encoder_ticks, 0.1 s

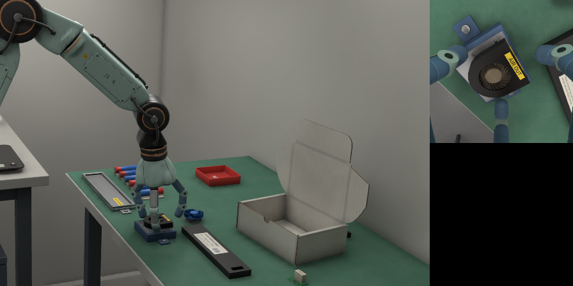R joints 27 7 115 10 41 47, 382 -186 41, 13 -4 -99, 18 -98 6, 79, tips 0 -47 147, 41 23 146, -43 25 146. Torso joints 152. Base. Camera -679 -1294 683, 71 64 -29, 68 -73 7
2352,2122,3359,2159,2514,2580,79,0,-47,147,41,23,146,-43,25,146,152,0,0,2048

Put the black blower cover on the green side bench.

2355,2094,3412,2205,2413,2530,79,0,-47,147,41,24,146,-41,24,147,152,0,0,2048
